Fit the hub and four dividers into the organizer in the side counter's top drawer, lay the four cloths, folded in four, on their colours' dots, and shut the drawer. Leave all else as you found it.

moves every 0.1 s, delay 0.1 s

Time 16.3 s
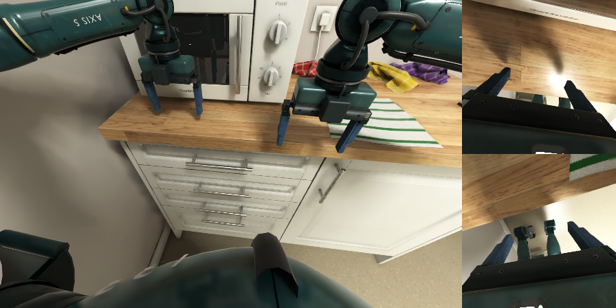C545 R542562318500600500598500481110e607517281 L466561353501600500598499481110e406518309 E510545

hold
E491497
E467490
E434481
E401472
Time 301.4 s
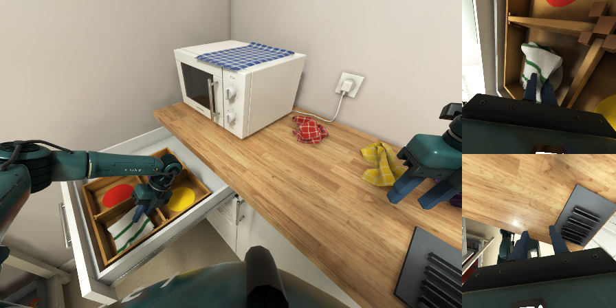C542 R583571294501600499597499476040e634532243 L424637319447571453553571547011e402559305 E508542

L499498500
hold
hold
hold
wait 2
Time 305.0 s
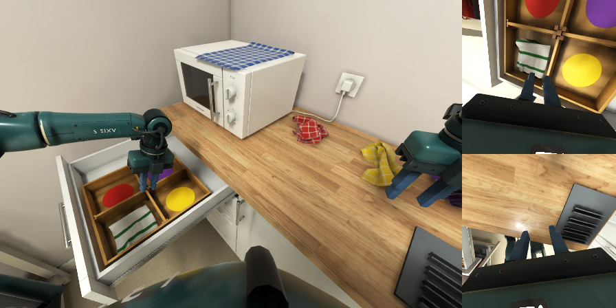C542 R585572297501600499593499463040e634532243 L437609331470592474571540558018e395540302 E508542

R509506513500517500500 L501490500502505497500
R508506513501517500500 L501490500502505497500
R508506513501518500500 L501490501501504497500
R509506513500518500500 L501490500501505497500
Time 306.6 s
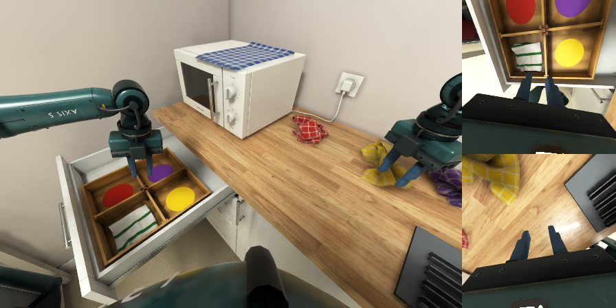C542 R600583319500600499516499401037e631534252 L439592331483598489590520537027e387535294 E508542

R509506513501517500500 L501490500501504497503
R509506513500517500500 L502490500501505497500
R509506513500517500500 L502490500501505497500
R508508513500518500500 L501490500501504497500
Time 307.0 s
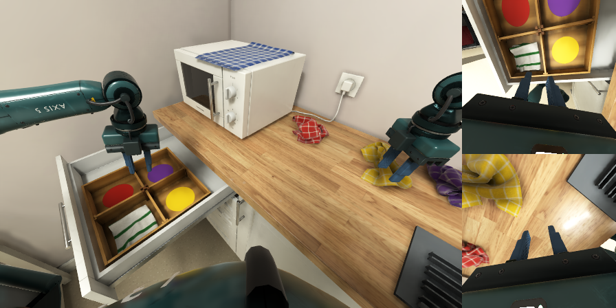C542 R604585325500600500487500401037e630535255 L440587331487599493594515531030e385534291 E508542

R508510513500518500500 L501490500501504497500
R508513514500517500500 L501490500502505497500
R508514515501517500500 L502490500502505496503
R507515514501517499500e495500511 L502490500501505496500
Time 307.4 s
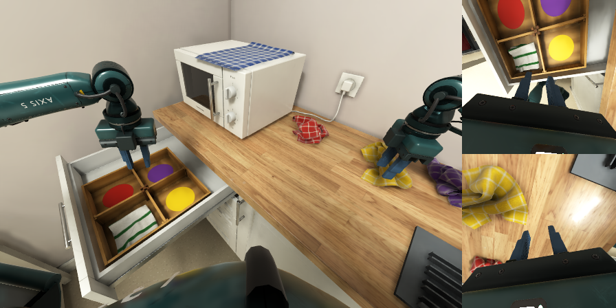C542 R608591331500600500462500407037e628536259 L440583331492600496597509524033e383533289 E508542

R507515514500517499500 L501490500501505497500
R506515515500517500500 L501490500501504497500
R507516514500517500500 L502490500501504497500
R507516515501517500500 L502490500501505497500
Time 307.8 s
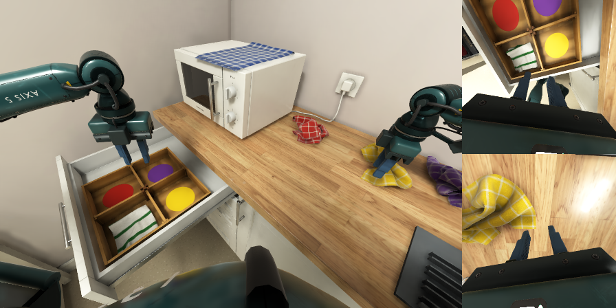C542 R610596336500600499443500418037e626537263 L441579330496600498598505519033e382532288 E508542

R507515514501517500500 L501490500502505497503e497496495
R505512511500514500500 L501492500501504498500e497496496
R504508508500509500500 L501495500501502498500e498498497
R502504504500504500500 L500498500500501499500e500498499
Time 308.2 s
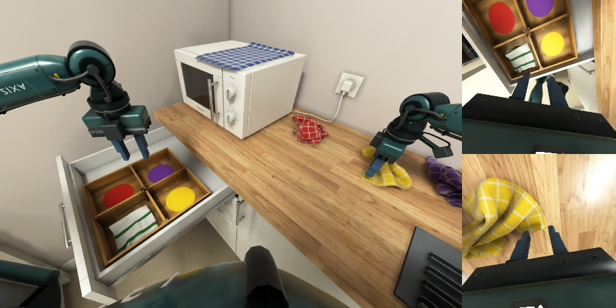C542 R613603342500600500426500433037e624539268 L441576331499600500599501512036e381532286 E508542

Le500498499
hold
R500500500
R500501501
R501506501
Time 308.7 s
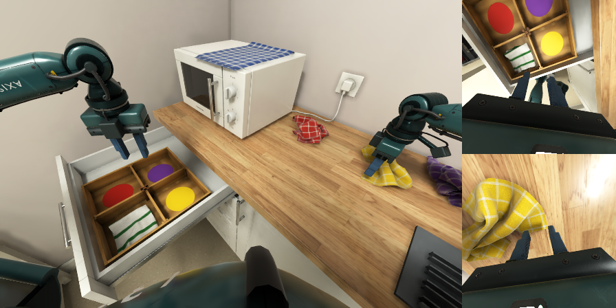C542 R613603342500600500425500434037e623539269 L441575330500600500599500512036e381530286 E508542

R502512501
R502515502
R502515502
R501511501
